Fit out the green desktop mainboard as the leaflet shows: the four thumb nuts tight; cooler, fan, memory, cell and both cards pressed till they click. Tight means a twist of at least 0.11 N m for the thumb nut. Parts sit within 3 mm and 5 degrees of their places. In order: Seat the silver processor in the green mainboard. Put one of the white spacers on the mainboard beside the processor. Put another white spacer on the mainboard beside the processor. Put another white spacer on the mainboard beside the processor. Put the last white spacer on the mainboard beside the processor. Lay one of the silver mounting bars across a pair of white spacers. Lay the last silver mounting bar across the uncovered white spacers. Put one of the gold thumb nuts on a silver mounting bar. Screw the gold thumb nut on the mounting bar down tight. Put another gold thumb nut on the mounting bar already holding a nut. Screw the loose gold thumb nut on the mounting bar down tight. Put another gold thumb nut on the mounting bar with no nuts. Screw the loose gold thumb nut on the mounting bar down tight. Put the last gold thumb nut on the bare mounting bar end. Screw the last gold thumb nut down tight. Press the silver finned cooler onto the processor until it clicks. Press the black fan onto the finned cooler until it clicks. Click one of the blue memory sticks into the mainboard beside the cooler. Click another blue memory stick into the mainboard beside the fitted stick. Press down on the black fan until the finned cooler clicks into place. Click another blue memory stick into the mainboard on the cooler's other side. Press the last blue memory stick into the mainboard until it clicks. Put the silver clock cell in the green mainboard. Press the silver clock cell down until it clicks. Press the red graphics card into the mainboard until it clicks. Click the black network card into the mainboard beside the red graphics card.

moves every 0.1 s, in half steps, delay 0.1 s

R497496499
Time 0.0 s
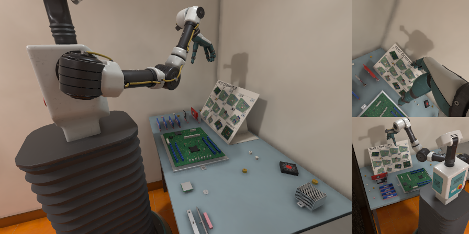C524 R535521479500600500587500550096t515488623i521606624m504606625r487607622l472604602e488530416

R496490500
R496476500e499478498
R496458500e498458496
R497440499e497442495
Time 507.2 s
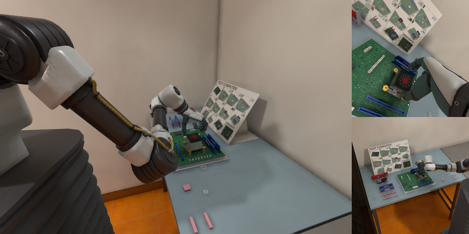C524 R517596414500600500597500525070t515504624i524589625m506589625r490541566l479539560e481568330

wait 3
R497514499500496500500
R499530498500494500500
R499536498
R499524498
R497512499
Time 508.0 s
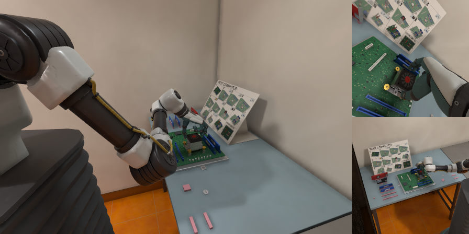C524 R517601414500600500596500527070t515504624i524589625m506589625r490541566l479539560e480569329

R497504499
hold
Rt500507500i500495500m500495500
hold
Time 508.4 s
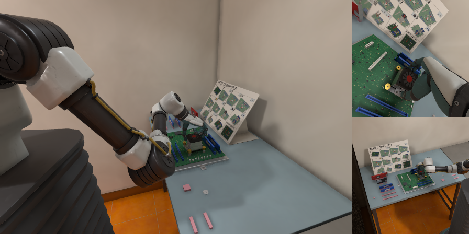C524 R517603414500600500596500527070t515504624i524589625m506589625r490541566l479539560e479570329

Rt500506500i500495500m500495500
Rt500505500i500495500m500495500
Rt500505500i500495500m500495500
Rt500500501i499500500m500500501
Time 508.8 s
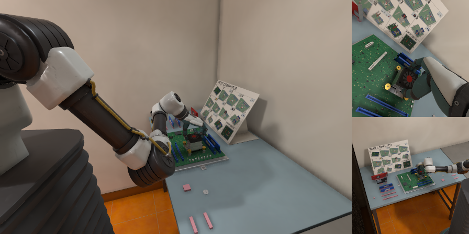C524 R517603414500600500596500527057t515512624i524583625m506583625r490541566l479539560e479570329

Rt501517499i499492500m500493499r500500499l500500499
Rt503534492i498484498m499484496r500500497l500500497
Rt504546484i498476495m499477493
Rr500500497l501500497
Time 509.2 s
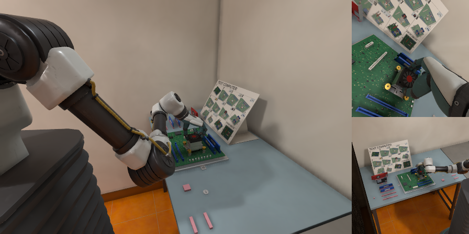C524 R517603414500600500596500527052t515515624i523582626m506582625r490541564l479539558e479570329

Rt504546483i498474494m500475492r500500497l501501498
Rl501501498
Rr500500497l500500498
hold
R498494501m499476493r500501497l500500498
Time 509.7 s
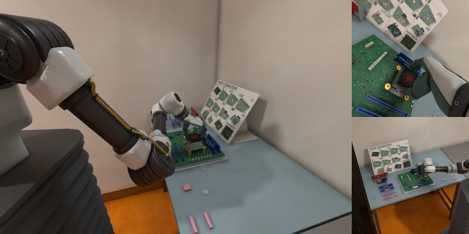C524 R517603414500600500596500527051t515515624i523581625m507581625r490540560l479540554e479570329

R498490501
R498484501
R498480501r500501498l500501498
R499480498
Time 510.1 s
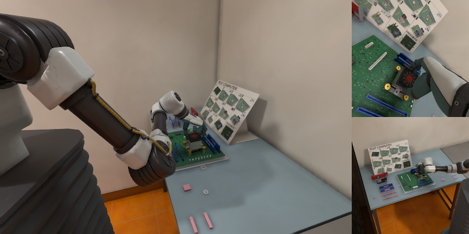C524 R517602414500600500596500527051t515515625i523581625m506581625r490541558l479540553e480569329

R497480499
R497482499
hold
hold
